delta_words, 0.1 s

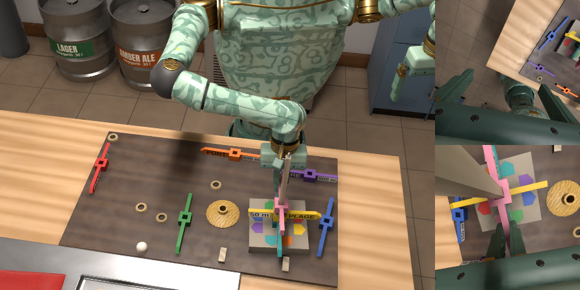R 155 982 756, -1 98 -21, -100 1 5, 9. L 462 737 833, 0 100 0, -100 0 -9, 110. Base. Camera 1890, 0 74 68, 100 1 0

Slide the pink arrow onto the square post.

R down 6 tipaway 0 close 9 L right 0 B500500500
